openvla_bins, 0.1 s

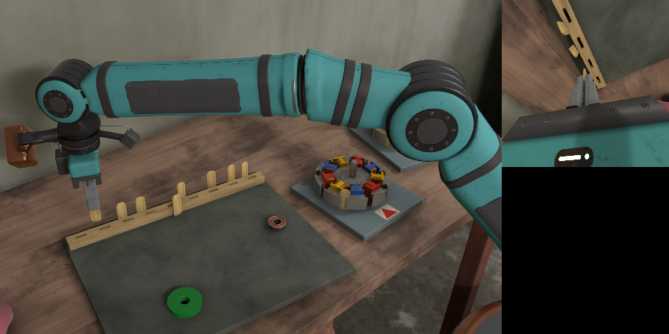R -288 63 1005, 0 82 57, 29 55 -79, 3. Camera 710, 0 -82 -57

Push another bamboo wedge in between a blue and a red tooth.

137 117 121 128 128 128 0
